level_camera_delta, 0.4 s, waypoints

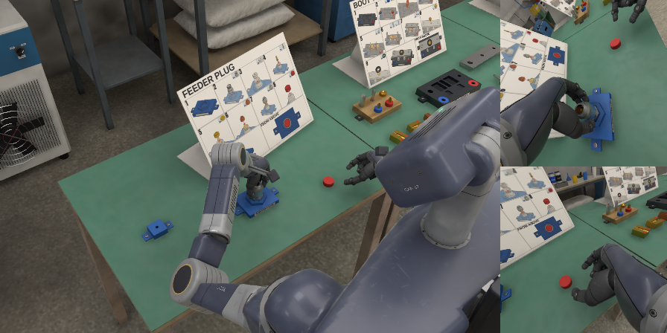R 276 998 964, -69 71 17, 23 0 97, 27, tips 16 18 124, 15 76 125, 6 43 75, -10 40 66, -21 39 59. L 17 995 907, -1 100 0, -47 0 -88, 36, tips 16 -21 124, 24 -71 125, 6 -72 125, -9 -40 57, -22 -40 52. Base. Camera 1051, 0 71 71, 100 0 0

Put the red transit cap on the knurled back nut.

R500500500500500500501t500500500i500500500m500500500r500500499l500500500 L501500501501408500501t500500500i500501500m500500500r499500504l501500502 B500500500
